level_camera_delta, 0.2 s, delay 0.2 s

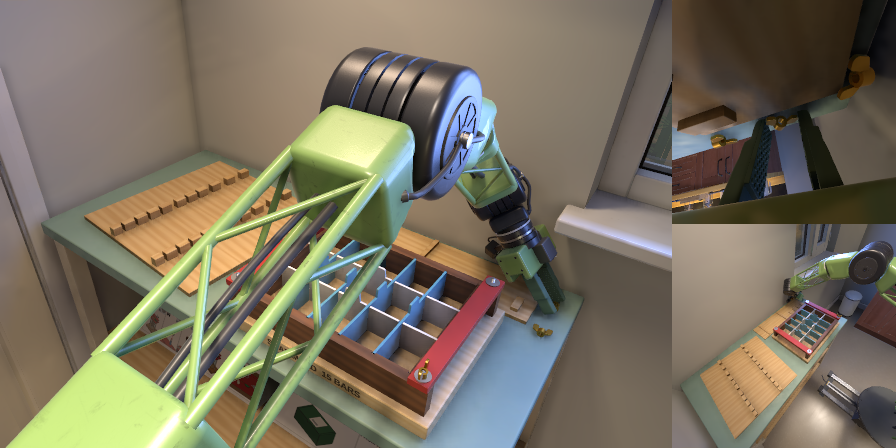R 408 625 696, 51 76 -39, 65 -5 76, 30. Base. Camera 632, 1 55 84, 100 -3 0

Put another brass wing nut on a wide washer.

R491483507501495502490 B500500500
